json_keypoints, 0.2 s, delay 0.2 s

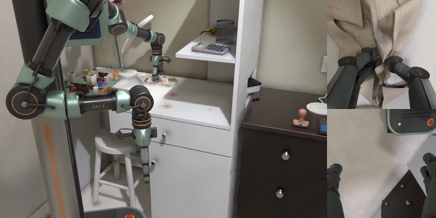R 203 -260 816, 0 0 -100, 0 100 0, 126, tips 0 -75 146, 12 74 147, -12 74 147. L 376 651 769, 0 0 -100, -53 -85 0, 0, tips 0 10 147, 12 -5 148, -12 -4 148. Base. Camera 135 -1198 1462, 13 89 -43, 99 -15 -2
{"right": {"points": [203.3, -260.2, 935.9, 203.3, -333.3, 815.9, 203.3, -187.2, 815.9], "thumb": [0.0, -74.9, 145.6], "index": [11.5, 73.6, 146.7], "middle": [-11.5, 73.6, 146.7]}, "left": {"points": [375.9, 650.8, 888.9, 370.4, 642.8, 768.9, 381.1, 659.7, 769.0], "thumb": [0.0, 9.8, 146.6], "index": [11.5, -4.5, 147.7], "middle": [-11.5, -3.9, 148.2]}, "base": [0.0, 0.0, 0.000]}

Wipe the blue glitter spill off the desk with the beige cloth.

{"right": {"points": [203.3, -260.0, 936.0, 203.4, -333.0, 816.0, 203.4, -186.9, 816.0]}, "left": {"points": [375.9, 650.7, 887.0, 370.4, 642.5, 767.0, 381.0, 659.5, 767.0], "thumb": [0.0, -24.1, 125.1], "index": [11.5, 20.7, 132.1], "middle": [-11.5, 23.2, 131.6]}}
